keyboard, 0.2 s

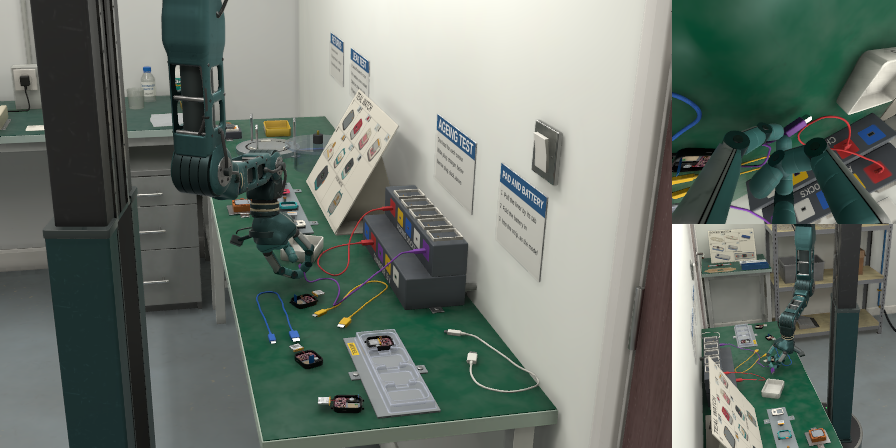R -68 744 1720, 49 83 25, 57 -52 64, 8, tips 0 -10 152, -18 -11 99, -5 3 147. Base. Camera 775, 0 35 94, 100 -1 0

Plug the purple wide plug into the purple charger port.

> f8 z4
